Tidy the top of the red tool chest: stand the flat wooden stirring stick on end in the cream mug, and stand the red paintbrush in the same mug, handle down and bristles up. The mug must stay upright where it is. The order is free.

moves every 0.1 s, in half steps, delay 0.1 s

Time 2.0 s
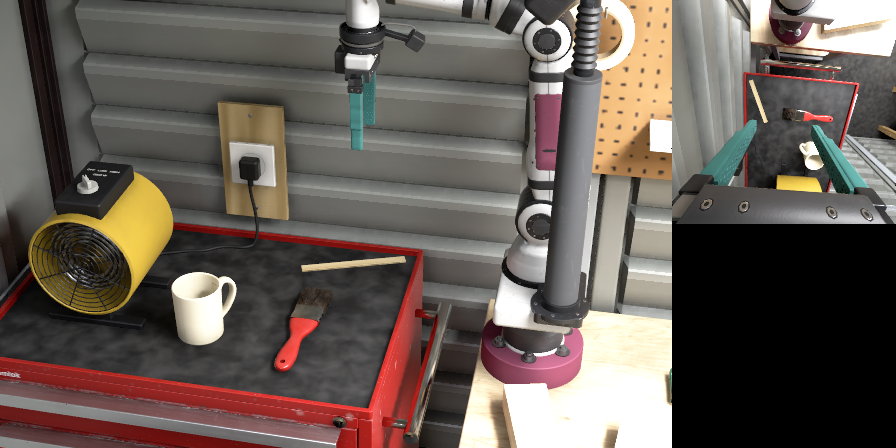C531 R500699646500600500478500402080

hold
R493516497500502500500
R483540493500508500500
R472566488497522500500
R465584485495542496500
R462590485493560497500
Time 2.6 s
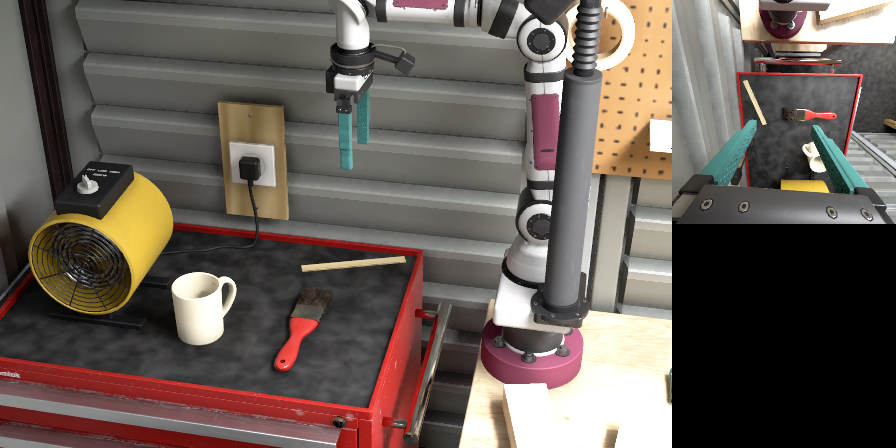C531 R496709644501600499467499406080

R464590484493572497500
R467586484492576499500
R467586484492578499497
R467586484490580497500
R467588484490580497500
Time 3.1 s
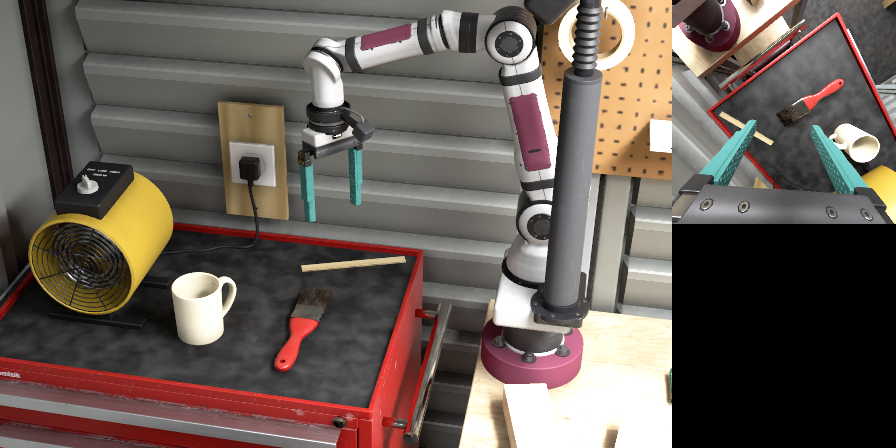C531 R487733640502600491416497446078

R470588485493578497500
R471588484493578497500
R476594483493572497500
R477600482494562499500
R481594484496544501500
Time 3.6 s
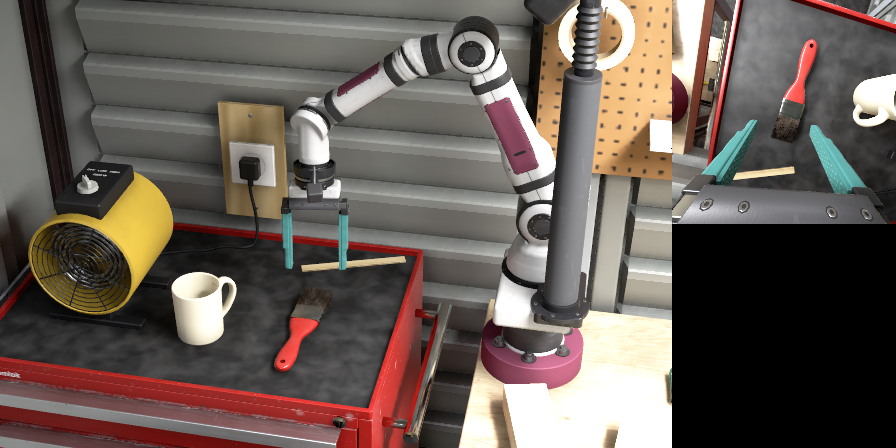C531 R479757635499599485401500511077

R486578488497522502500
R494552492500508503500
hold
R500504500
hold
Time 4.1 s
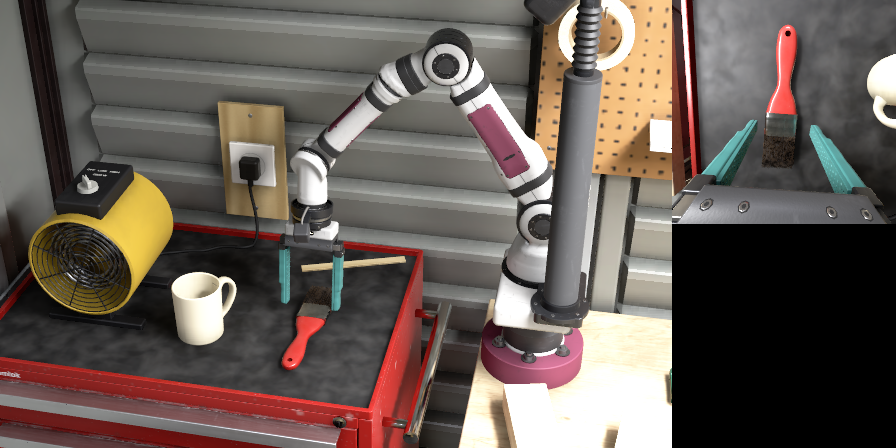C531 R477772633496599484403500526077

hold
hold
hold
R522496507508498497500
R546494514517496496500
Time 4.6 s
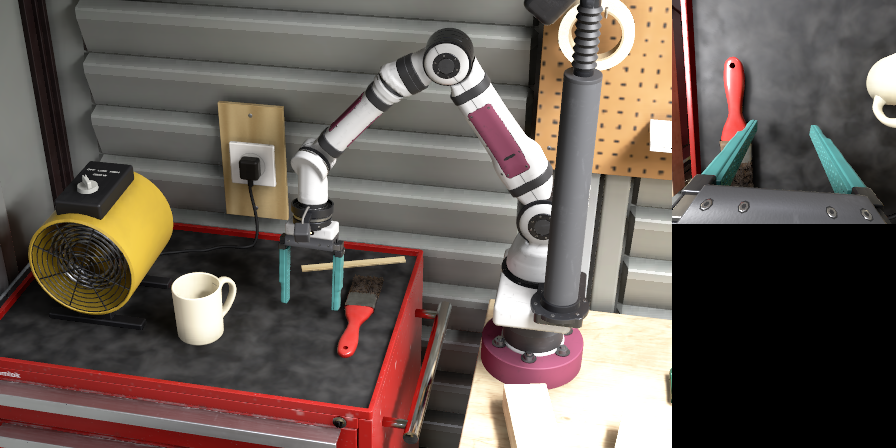C531 R478772633496599484403500526077

R560500519521494495500
R559510517523492494500
R538522512517494496500
R516530506508498497500
R504528502
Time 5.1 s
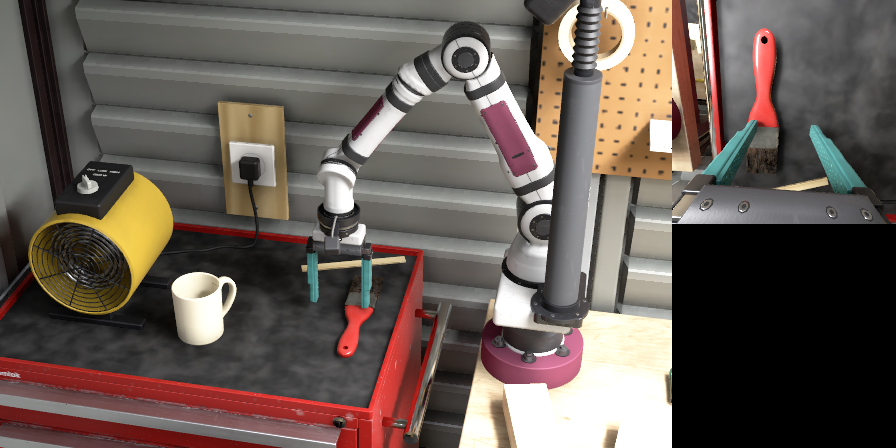C531 R490774637499600500402499521077

R500526500500500500465
R502528499
R500500500500500500500
R496500501500500503506
hold
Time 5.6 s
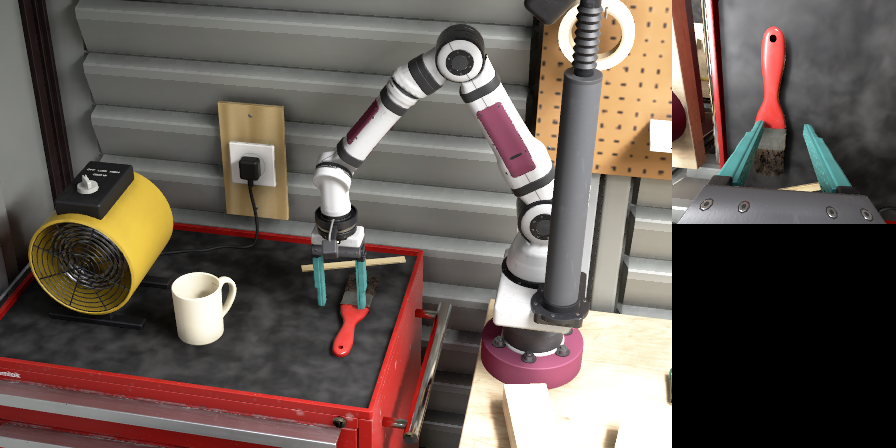C531 R491775637504600500402504521050

R497500500501500504500
hold
R498500501
hold
R501490502500500500468
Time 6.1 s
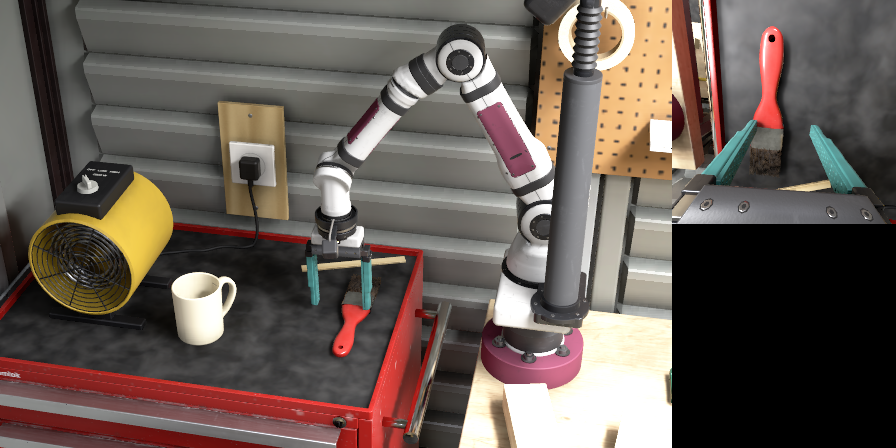C531 R490775637502600500402502521078

R504470502
R512460506500500503500
R528470515501500504514
R535494519501500504531
R530522515501500504500
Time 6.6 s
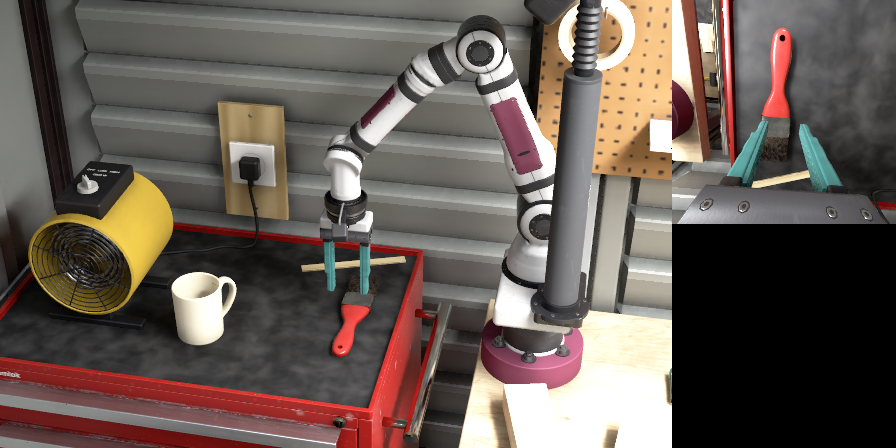C531 R494768639500600500402500521053

R520532511
R511518505
R503504500
hold
hold
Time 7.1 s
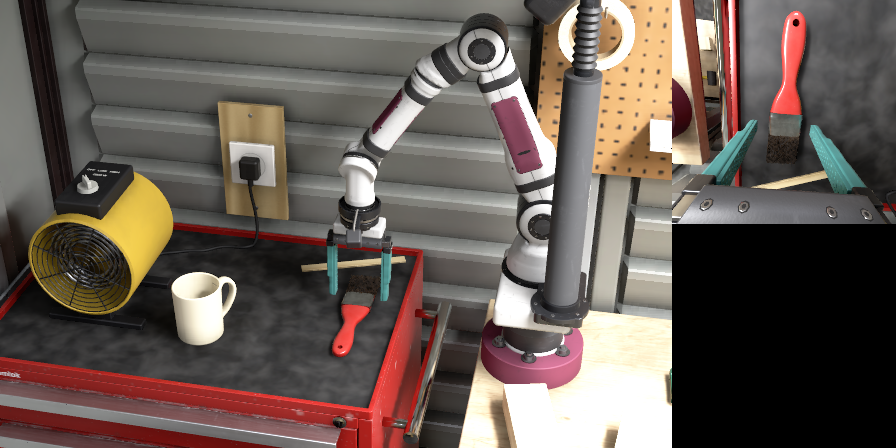C531 R498772641498600500402498521077

R498514501
R497526502
R497524502
R498518501
R500510500
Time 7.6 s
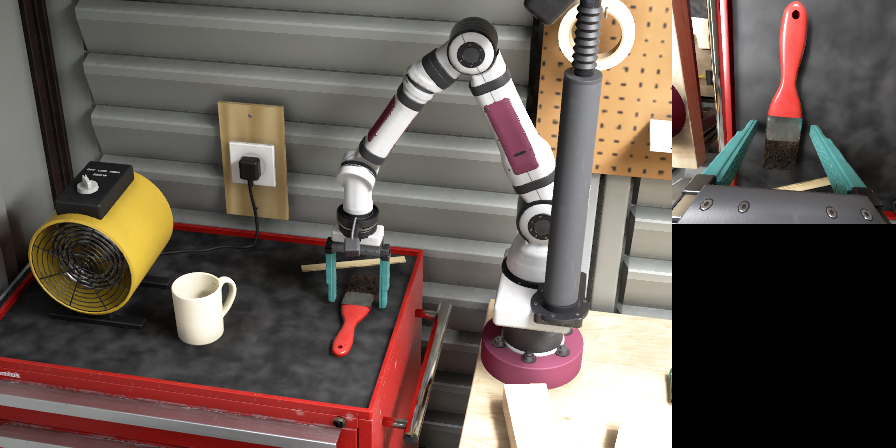C531 R497777641499600500402499521077

hold
hold
R500500500500498500465
hold
hold
hold
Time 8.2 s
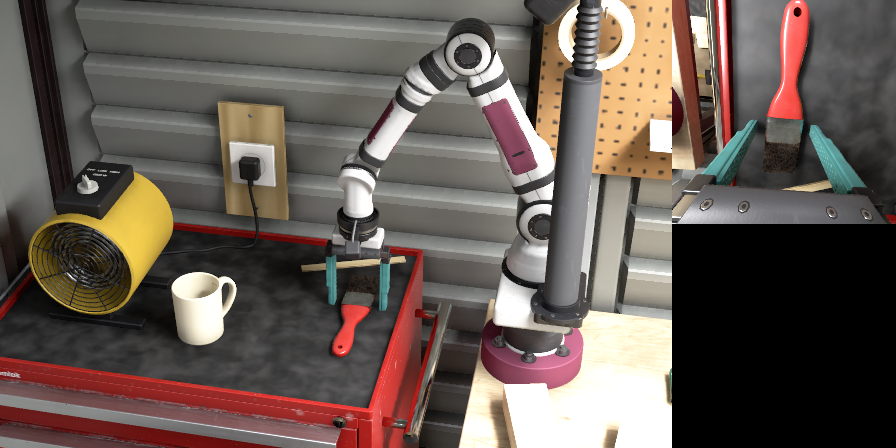C531 R497778641499600500402499520077

hold
hold
hold
hold
R496478501502500506500
R488456501503500515500
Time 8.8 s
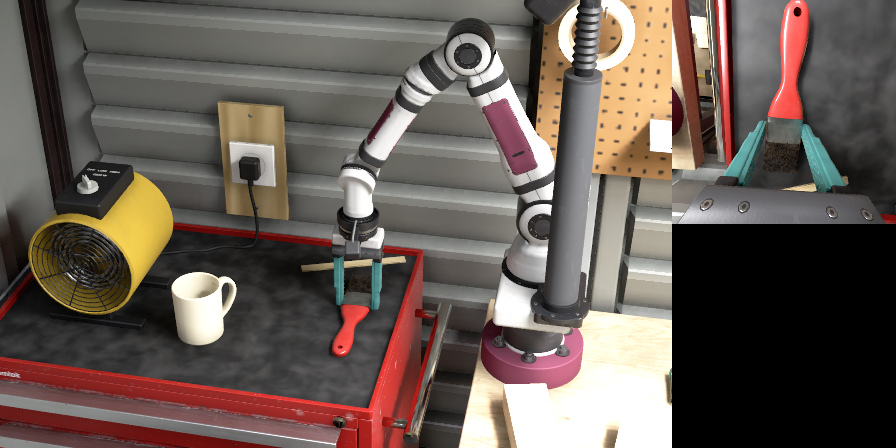C531 R497777641498600500402498520050

R474436498503498522500
R460422499504496527500
R443412499511486526500
R428410499519474523500
R421414499529464516500
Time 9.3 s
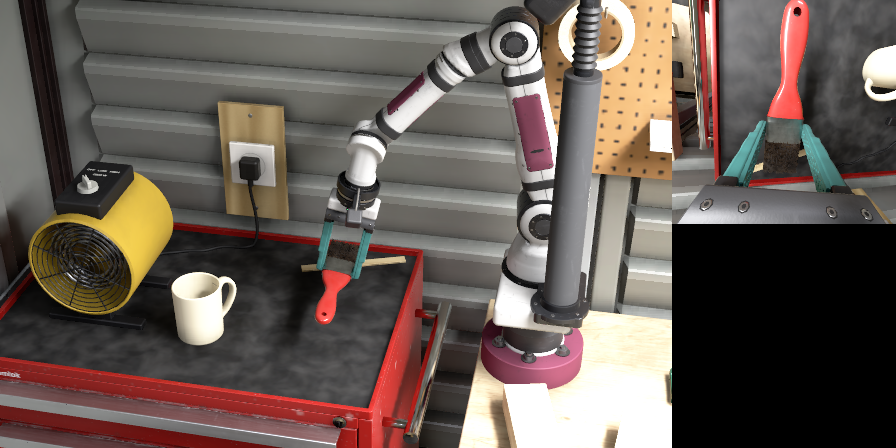C531 R487758641477597506404477512050

R418422502536458509500
R416428503542458504500
R415432504547460504500
R412434503551462503500
R409436503554468504500
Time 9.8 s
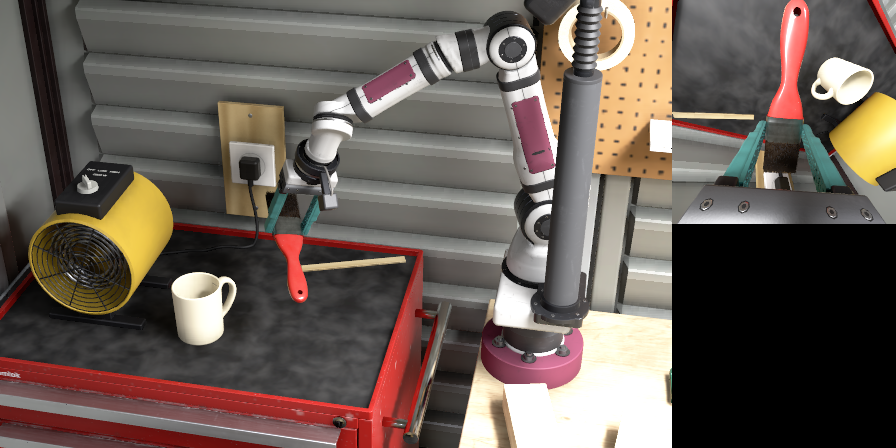C531 R466738642466589529408476468050

R406438502553474506500
R406440502555478508500
R404442502555482508500
R401444499552486512500
R396450495545490515500
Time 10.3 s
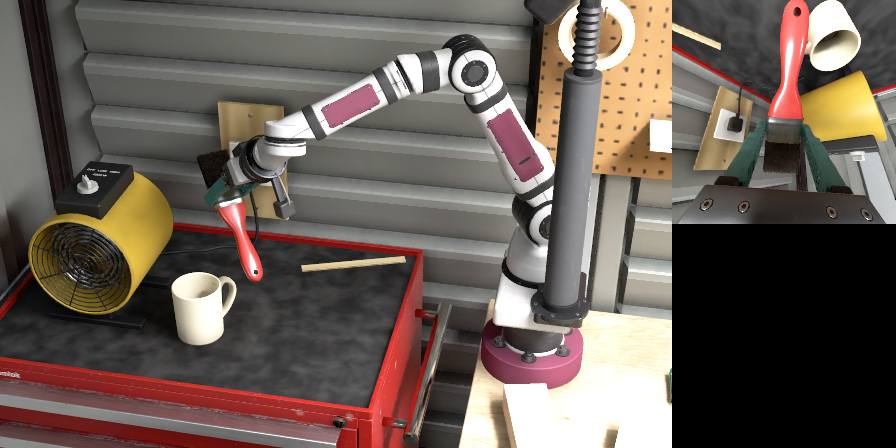C531 R441722643455566559418495443050

R398458491535494519500
R416482488522496517500
R439502487511498512500
R466508490
hold
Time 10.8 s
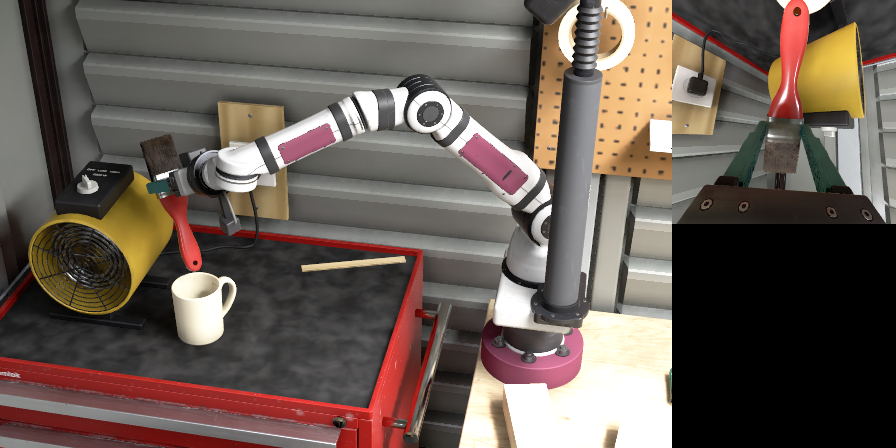C531 R421716641447547570420499440050

hold
R498502501
R500506500
R505528494
R510552486
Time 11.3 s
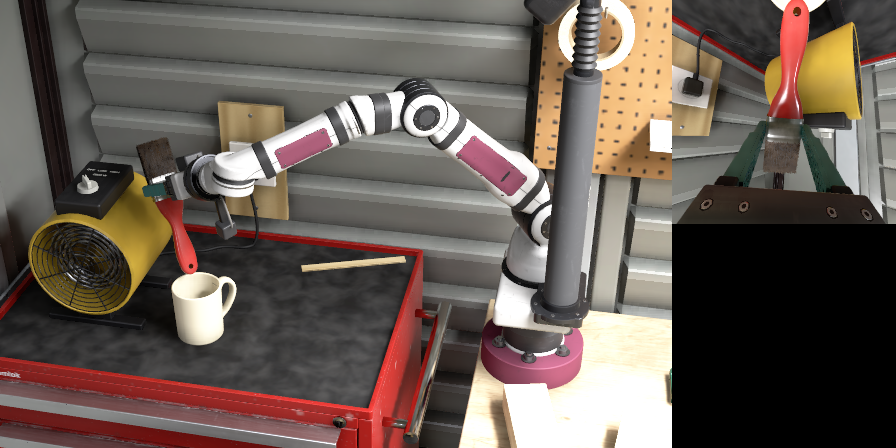C531 R420718640446546570420498440050

R513572481
R515580480
R515576480
R512566482
R510552486
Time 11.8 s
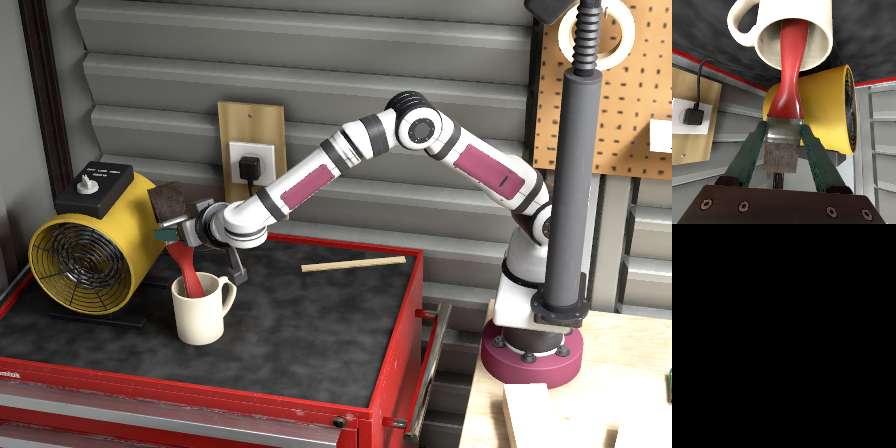C531 R423735635446546571420499440050

R508536490
R504518495
R502506499500500500517
hold
hold
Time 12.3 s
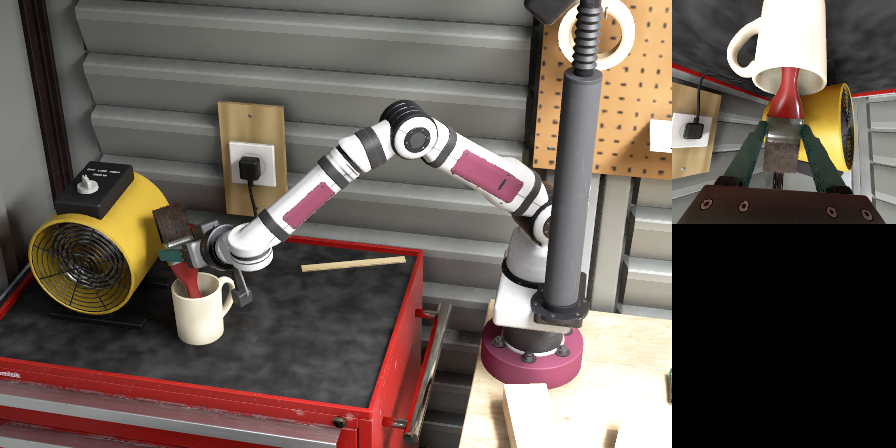C531 R424743633446546571420499440051

hold
hold
hold
R522490489502496496500
R548480485503492493500
R577482505500498490500
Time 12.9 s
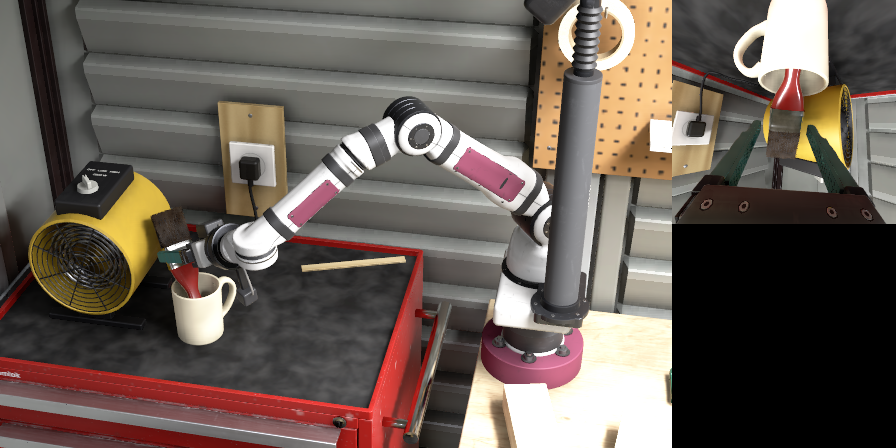C531 R428742632445546570422500438067

R593492532495506486496
R595504551480522492500
R586514557463540499496
R574520553451552507500
R562522547448556512496
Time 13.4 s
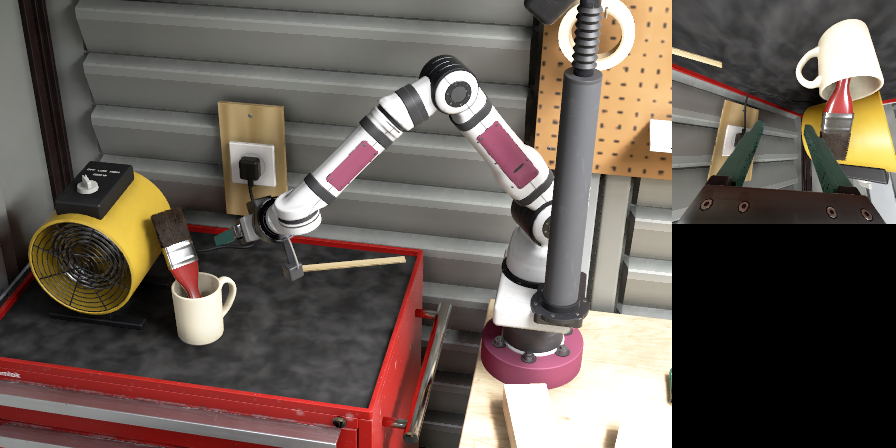C531 R450742641459561568412493453059

R554522542449558514500
R552522542449560514496
R549524541452562515500
R546526538454564515496
R544526538456566514500
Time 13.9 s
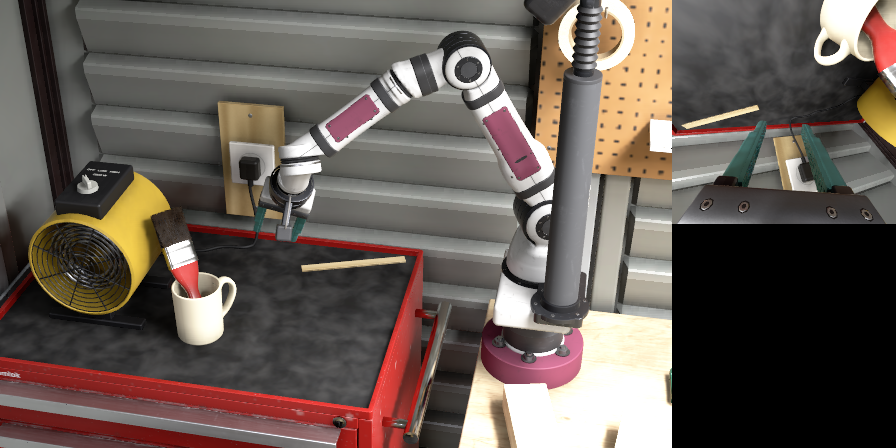C531 R464748653480584550405471512047

R541526537457568516497
R540528536459568514500
R539530534460570513500
R537534535462570512500
R534538537464570511500
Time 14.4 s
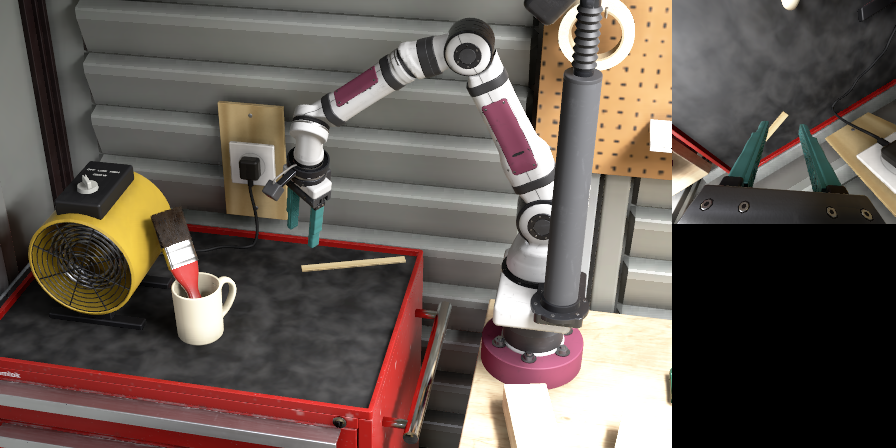C531 R474756662491597523438477575044

R535548539467568506500
R534560537473562500500
R527564528481542494500
R519560516489522491500
R509538509497508492500
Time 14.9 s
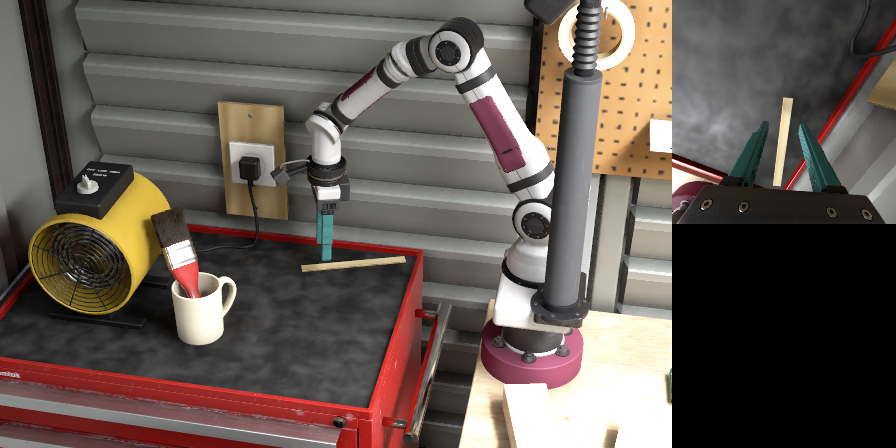C531 R483770671496600501484498599044

hold
hold
R500498500500498500500
hold
hold
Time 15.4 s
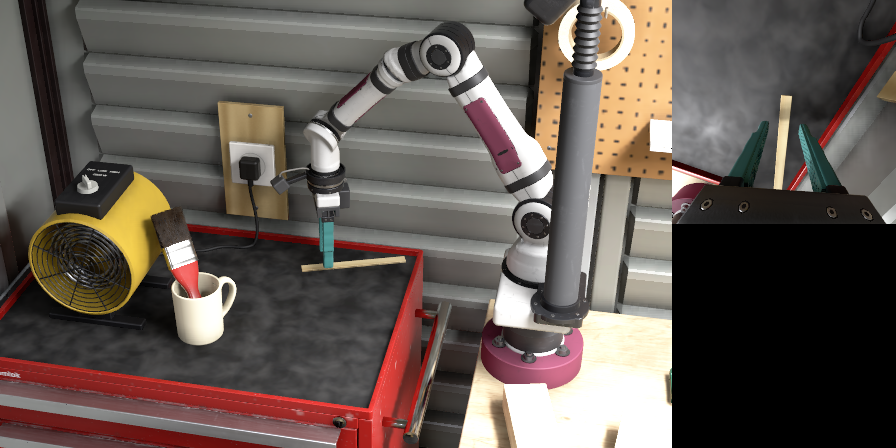C531 R483773671499600500486499599044

R500512500
R498524501
R498524501
R500518500
hold
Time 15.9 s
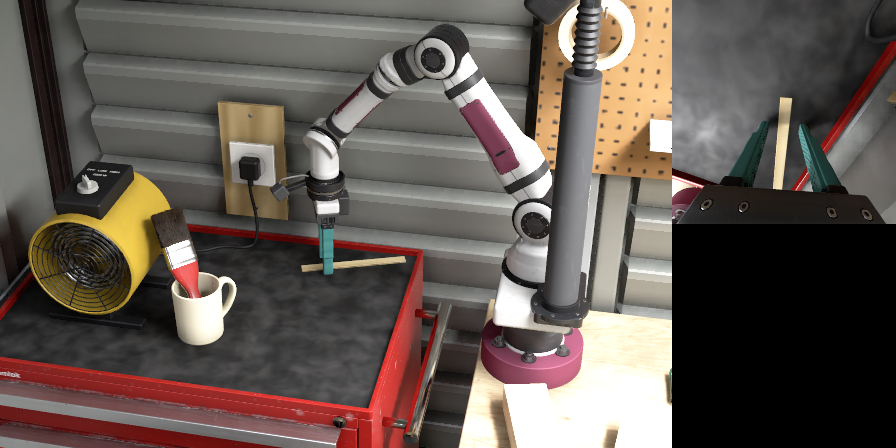C531 R483777672499600500486499599044

hold
R500500500
R500500500500500500465
hold
hold
hold
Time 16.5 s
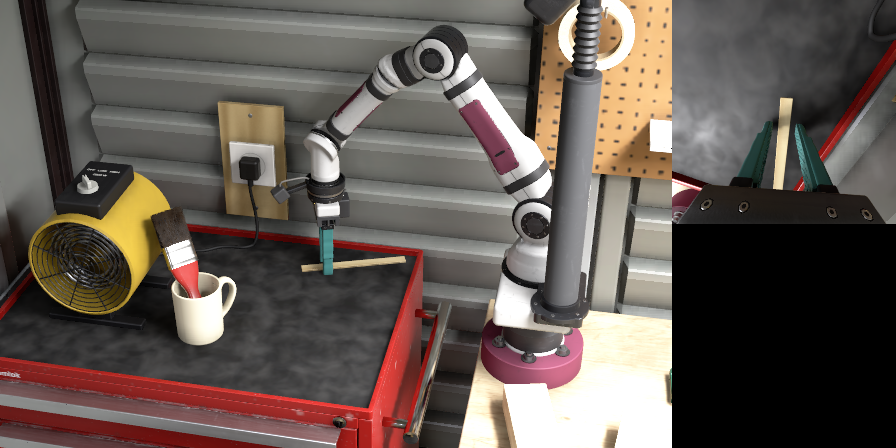C531 R483778672499600500486499599026

hold
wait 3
R497480500501500504500
R494456499504498509500
R488432494508496514500
R481416487508494519500
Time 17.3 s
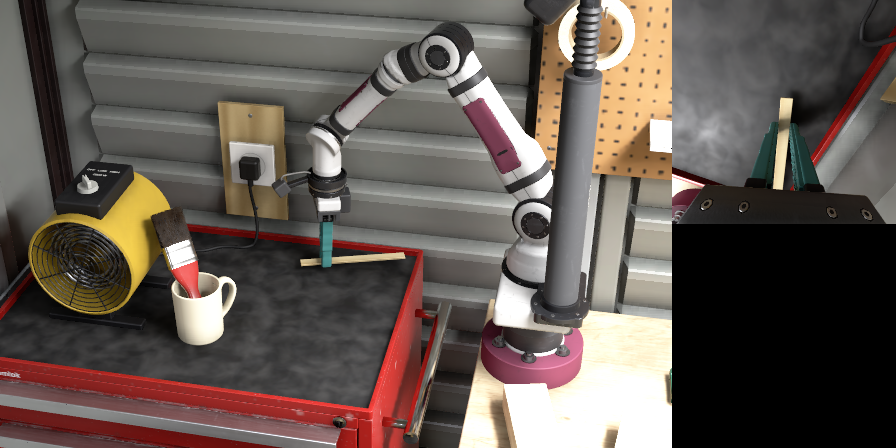C531 R483774671495600502485498599016

R470404475507492524500
R459400466502488528500
R449404455489486530500
R444412449476484532500
R445422443467480536500
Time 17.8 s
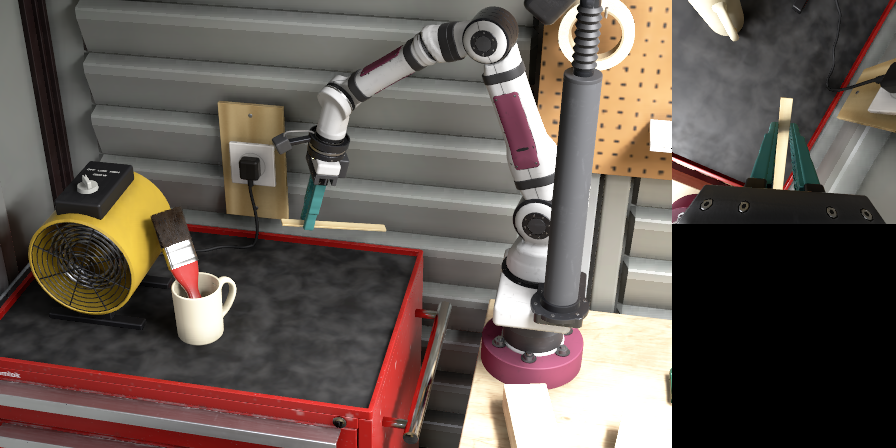C531 R474749664473596503478490597016

R444428442460478538500
R442434443460478540500
R440436442461480545500
R440438442464482550500
R440440442465482551500
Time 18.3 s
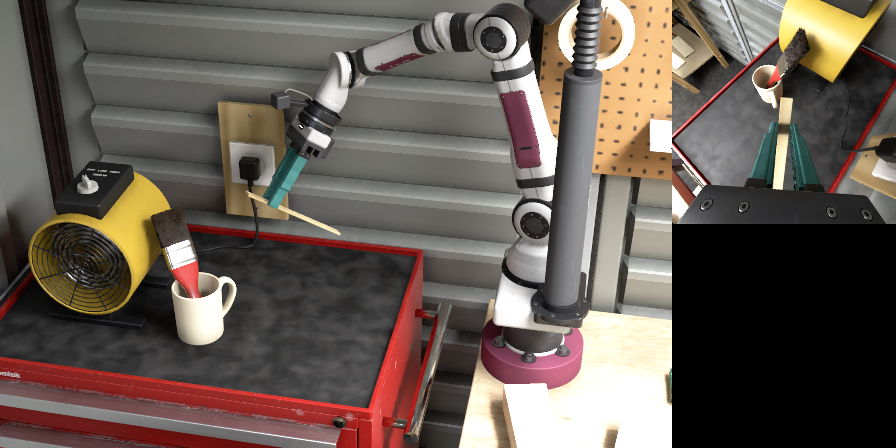C531 R459731649446578468461510591016

R440442442469486554500
R438442443472490557500
R435446443474494557500
R432450442479498557500
R429458437485502552500
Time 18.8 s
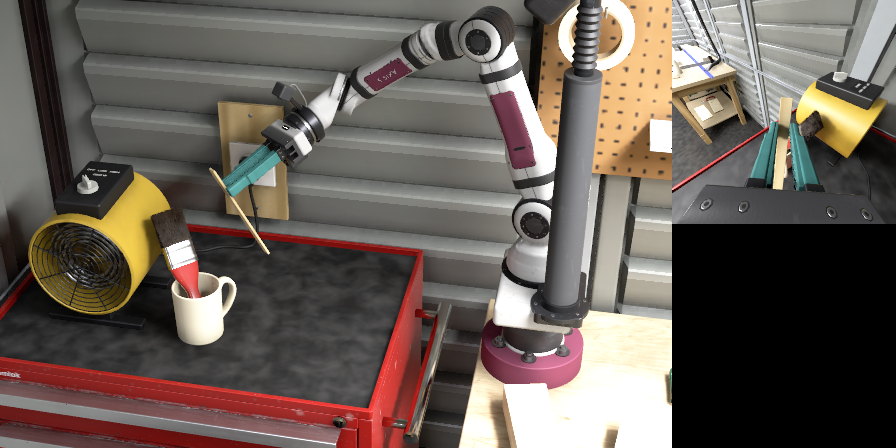C531 R443716634424535446445510583016

R428472436491502546500
R440498447494500529500
R459520463495498513500
R479518481
R491508494
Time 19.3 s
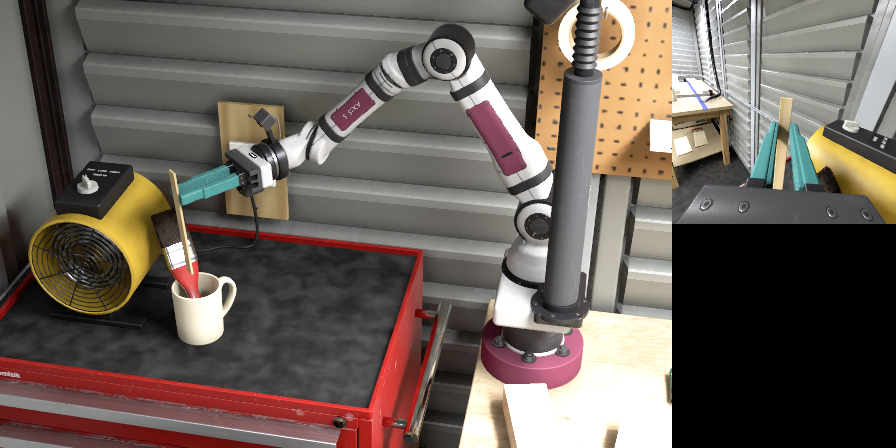C531 R427712619418505443443499582016

hold
hold
R500528500
R497556500
R497574500
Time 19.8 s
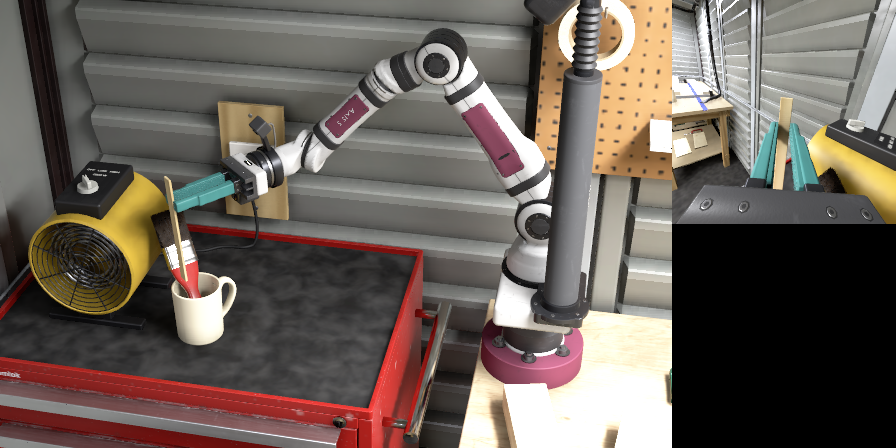C531 R426715619418505443443499582016

R497580500
R497576500
R497568500
R499552498
R500536500
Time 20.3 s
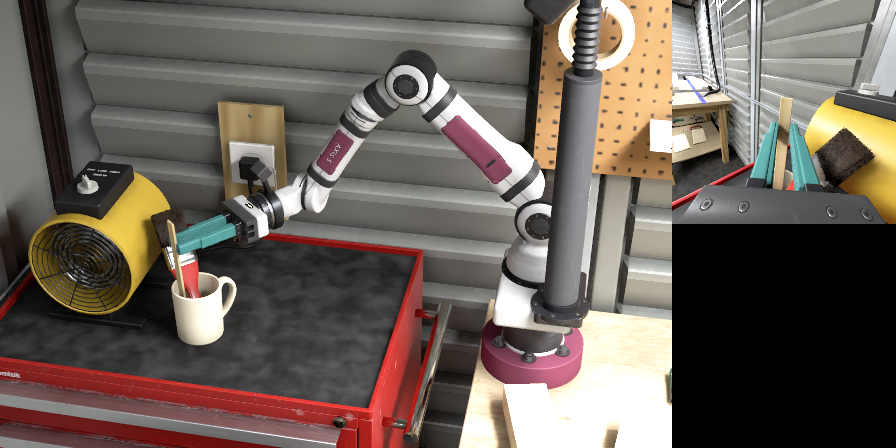C531 R425732619418504443443499582016

R500518500
R500506500502500499517
hold
hold
hold
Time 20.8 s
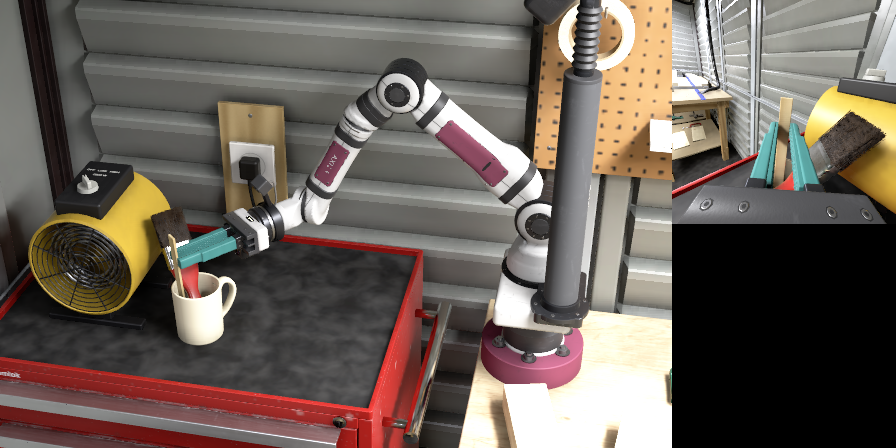C531 R425739618418505443443498582020

hold
hold
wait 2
R522494514
R544486531500500500540
R560468543500500500540
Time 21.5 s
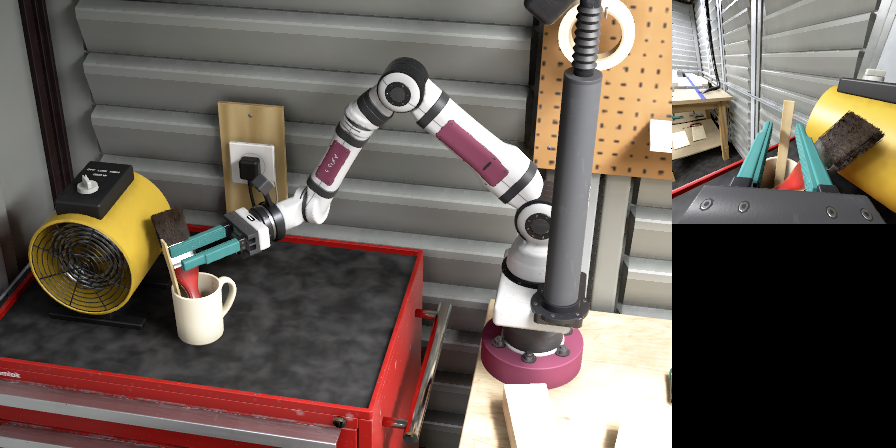C531 R427738619418505443443498582033

R567454546500500500540
R559448542498498501537
R544454531
R523472515500498500500
hold
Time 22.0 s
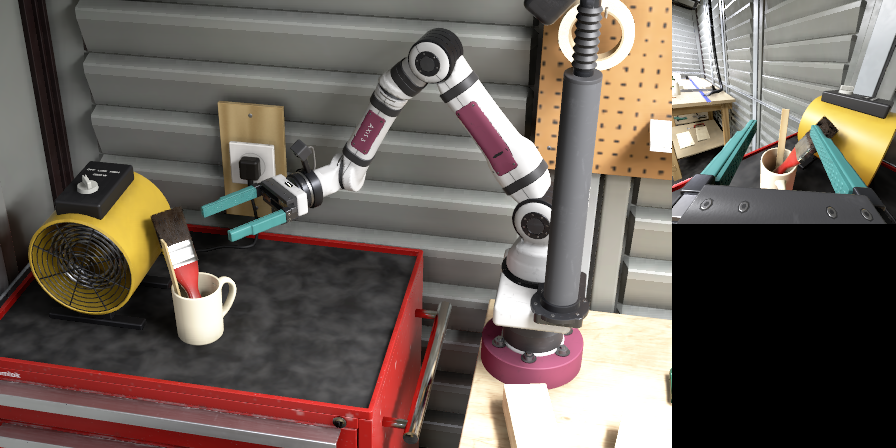C531 R442728630418505443443499582080

hold
R500498500
hold
hold
hold
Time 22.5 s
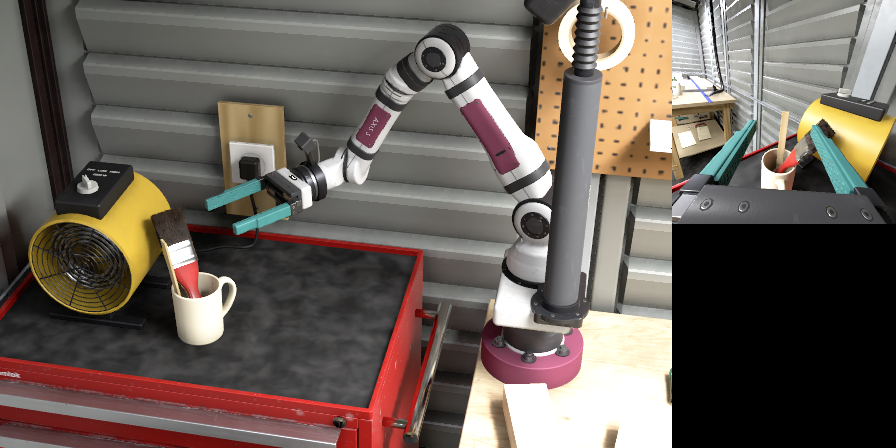C531 R443727630418505443443499582080

hold
hold
hold
hold
hold
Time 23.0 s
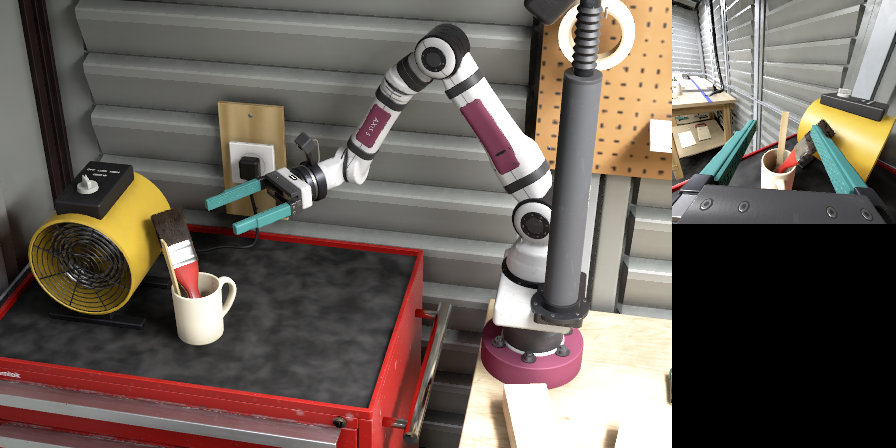C531 R443727630418505443443499582080

done
